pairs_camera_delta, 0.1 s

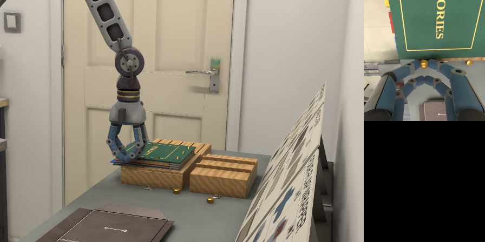R -145 92 1471, -4 98 21, 96 10 -25, 12, tips 18 -14 146, 18 14 146, -18 6 143, -18 -6 143. Camera 1304, 4 -98 -21

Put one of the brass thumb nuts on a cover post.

position x=+4 y=-4 z=-2 grip=-12 thumb thumb_x=+0 thumb_y=+12 thumb_z=-5 index index_x=+0 index_y=-16 index_z=-7 middle middle_x=+0 middle_y=-7 middle_z=-3 ring ring_x=+0 ring_y=+8 ring_z=-3
